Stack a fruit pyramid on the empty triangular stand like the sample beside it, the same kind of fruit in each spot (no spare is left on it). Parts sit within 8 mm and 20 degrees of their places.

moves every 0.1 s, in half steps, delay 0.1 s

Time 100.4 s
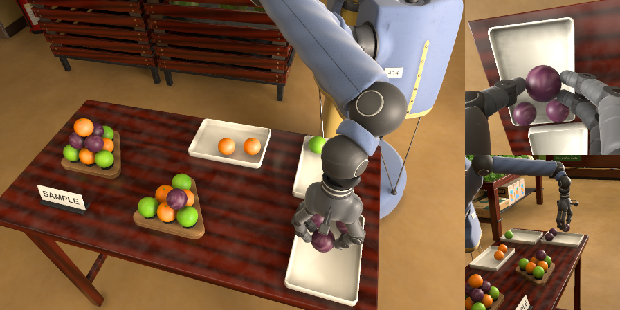C547 R540679354500600499411501545045t500466676i515533678m485533678e514578463

R407476548501496502500e456504543
R407480550
R407480550501496502500e476488547
R406478553501494502500e490478548
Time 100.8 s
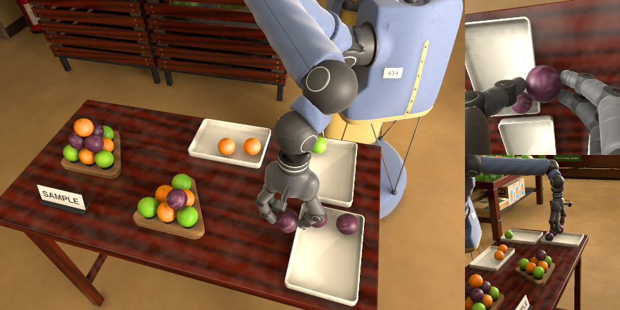C547 R520674363501600499410501543045t500466676i515533678m485533678e504578475

R406478553501494502500
R406478551501496502500
R406480551501496502500
R407480550501494502500e495486534
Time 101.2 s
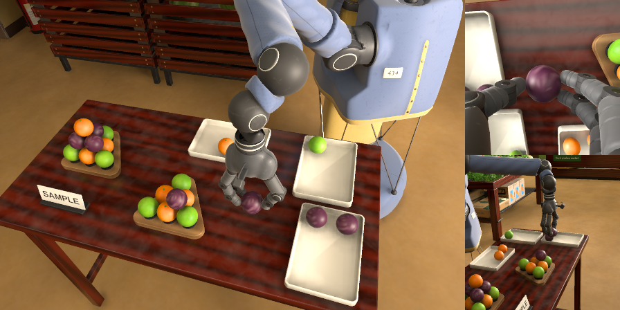C547 R500670374501600499408501540045t500466676i515533678m485533678e500574487

R407478550501494502500e509476531
R409476549501494502500e505482526
R408478552e493496522
R404480551501496502500e490500519
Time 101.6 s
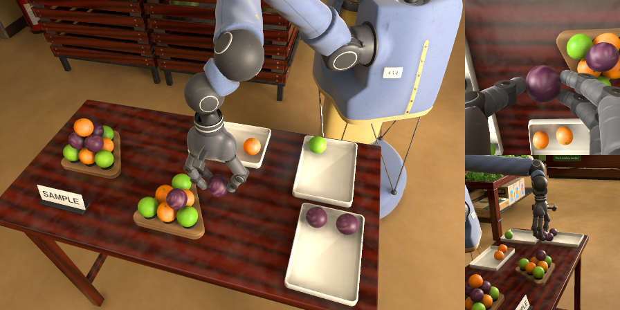C547 R480666384501600499407501536045t500466676i515533678m485533678e499571496

R406482551e492502513
R411482549501498504500e505492509
R424490542501498504500e513488502
R444498533e506494500
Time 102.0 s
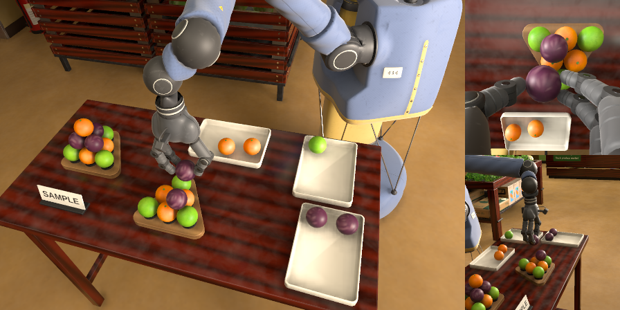C547 R459663395501600500406501534045t500466676i515533678m485533678e498569502

R465506521501498502500
R485504512
hold
hold
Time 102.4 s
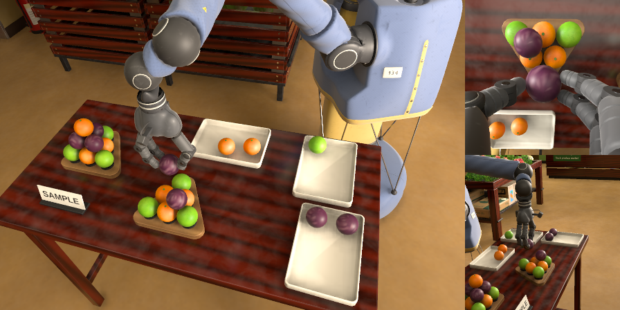C547 R450664399501600500405501532045t500466676i515533678m485533678e499568503

R503494501
R503506501
R503528501
R502544499
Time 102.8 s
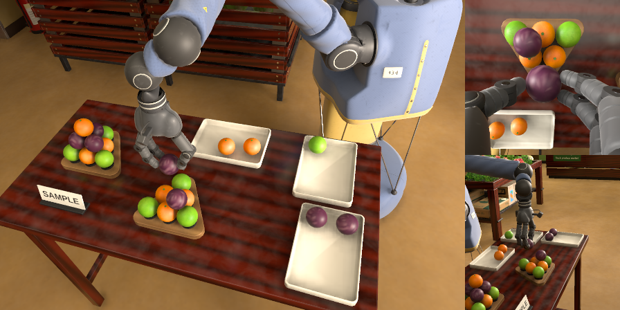C547 R451664399500600500405500532045t500466676i515533678m485533678e498568504

R502550499
R502544499
R503536501
R502526499
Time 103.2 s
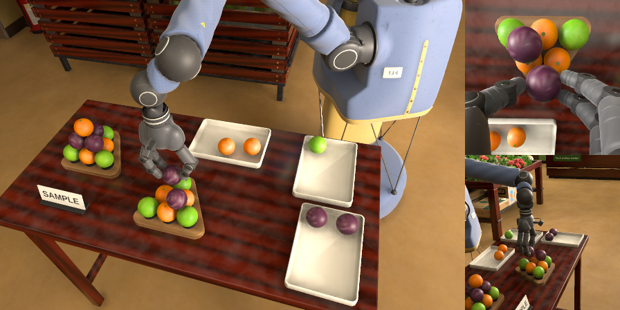C547 R451675399500600500405500532045t500466676i515533678m485533678e493573504

R504520501
R503512501
hold
hold
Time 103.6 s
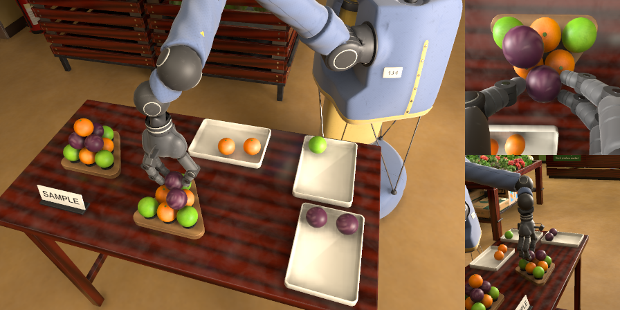C547 R451680398500600500405500532045t500466676i515533678m485533678e491575504

hold
R503498503t500504499i500497499m500497499
Rt500501500i500499500m500499500
R501496502t500498500i500502500m500502500
R501490502t500497500i500503500m500503500
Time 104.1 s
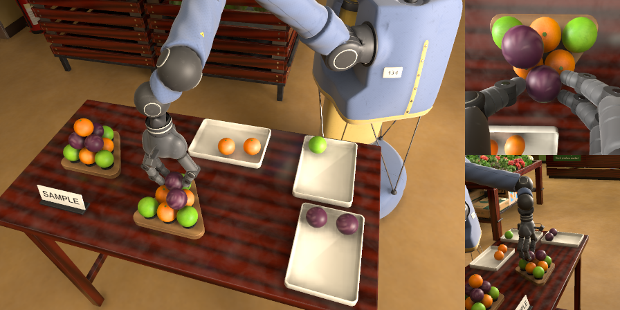C547 R451680398500600500405500532046t500465676i515534678m485533678e491575504

R505472502t500496500i500504500m500504500
R513452500t500492500i500508500m500508500e512492492
R538440495t500491500i500509500m500509500e521484493
R564442490500502500500
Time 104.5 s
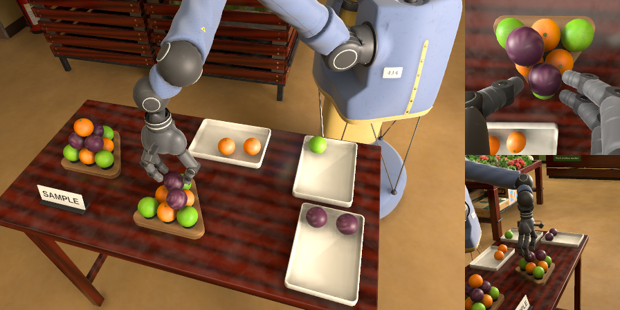C547 R452675398500600500405500532055t500460676i515538678m485537678e493573504

R589460483500506500500
R605488479500510500500m500502500
R609506478499516498500
R609512478499522498500
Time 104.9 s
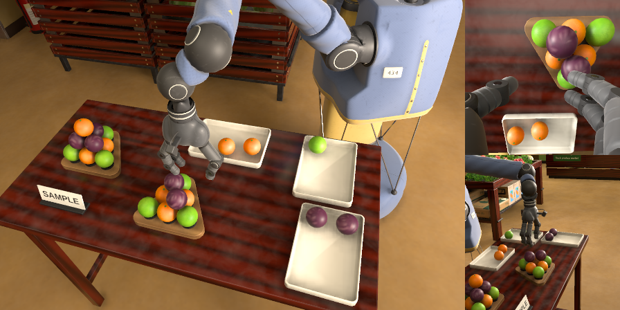C547 R469668395499600500407499536068t500454676i515545678m485544678e498569505

R610514480499526498500
R612514479499528498500
R610514480499528498500e489520470
R609514478499530498500
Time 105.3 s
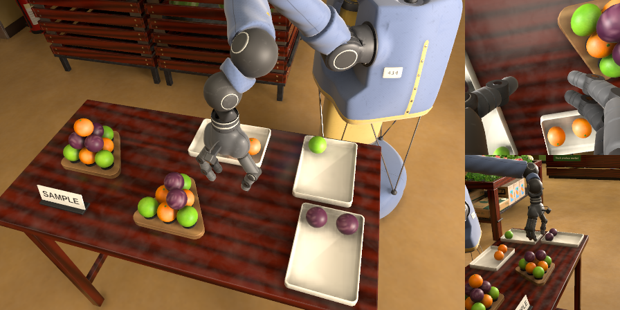C547 R492672390499600500415499552069t500454676i515545678m485544678e498570502

R609516478499532496500
R612514479499532496500
R610514480499528496500
R609514478499526498500
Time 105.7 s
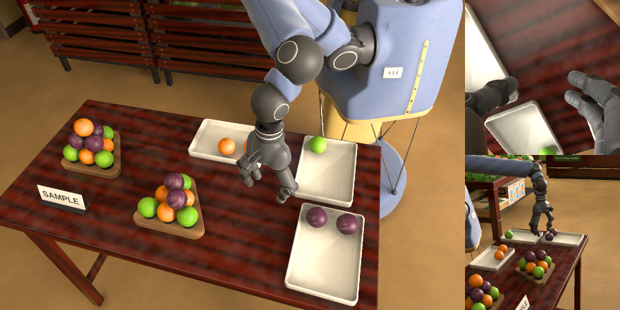C547 R515675385499600500429499570069t500454676i515545678m485545678e498572495

R607516479499524498500
R601518481499520498500
R578522487499514496500
R554522491499508496500
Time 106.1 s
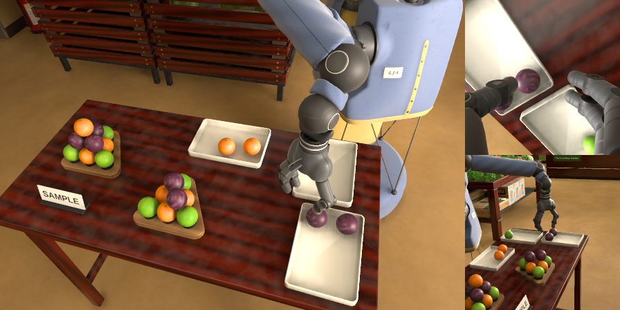C547 R537680380499600500442499582069t500454676i515545678m485545678e504572485

R528514496
hold
hold
R501496502500500500500
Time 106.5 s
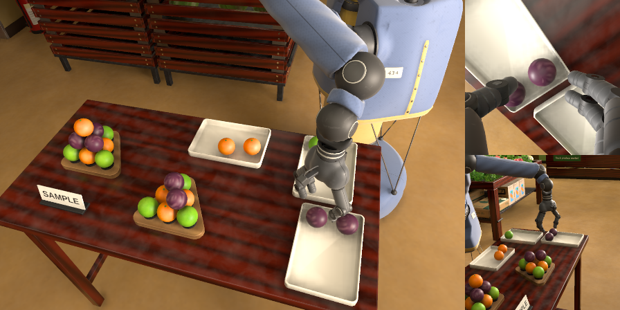C547 R544683379500600500446500584069t500454676i515545678m485545678e504573482

R501500502t500504500i500496500m500496500
R502516499t500505500i500495500m500495500
R502534499t500505500i500495500e482526481
R502546499t500505500i500495500m500495500
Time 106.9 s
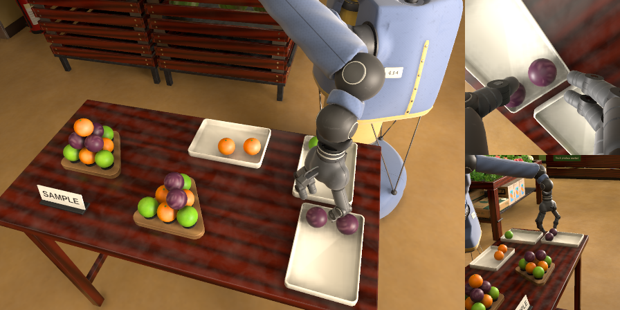C547 R544685378500600500446500584064t500456676i515543678m485542678e504574481

R500544500t500505500i500495500m500495500
R501534502t500505500i500494500m500495500
R503524503t500505500i500494500m500495500
R503512503t500505500i500494500m500495500
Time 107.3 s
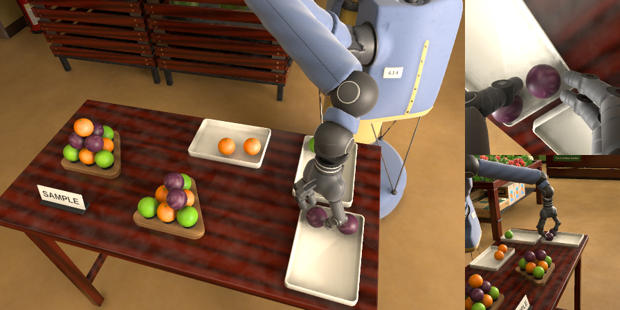C547 R544694378500600500446500584053t500462677i515537678m485537678e501578478

R501502502t500505500i500494500m500495500
Rt500501500i500499500m500499500
Rt500503499i500497499m500498499
Rt500507498i500495498m500496499
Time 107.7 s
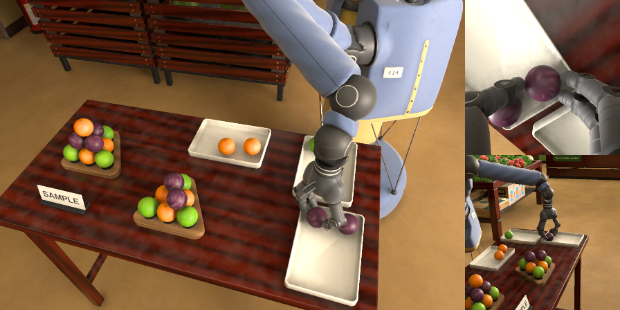C547 R544696378500600500445500584047t500464677i515534679m485533678e501579477

Rt500509498i500493498m500495499
Rt500508498
Rt500508498m500494499
hold
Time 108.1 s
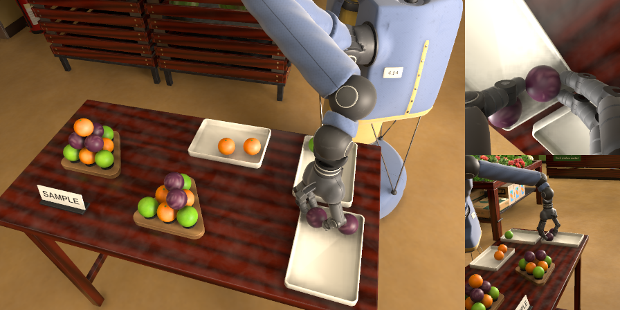C547 R544696378500600500445500584045t500465676i515533678m485533678e501579477

R503492501i500493499
R501478502
R501458502
R491434503
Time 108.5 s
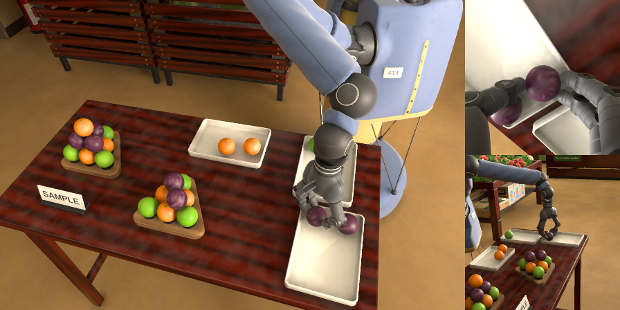C547 R544694378500600500446500584045t500466676i515533678m485532678e501579478

R476414504
R451410507
R427424509
R405444513501502502500e487496530
